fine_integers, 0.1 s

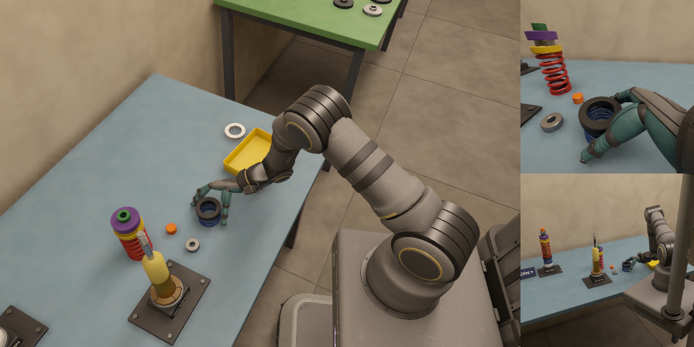R 474 -190 22, 35 62 -71, 87 -49 0, 81, tips 13 -10 103, 20 88 105, 6 89 106. Base. Camera 320 298 852, 4 -60 -80, -99 -11 4
47375,-19042,2233,-22337,-13112,-9299,8060,1254,-988,10345,2001,8770,10482,551,8858,10592,0,0,0

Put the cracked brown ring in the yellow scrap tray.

47285,-19349,2306,-22337,-13112,-9299,8056,1260,-966,10352,1992,8825,10475,550,8873,10493,-2,3,-2
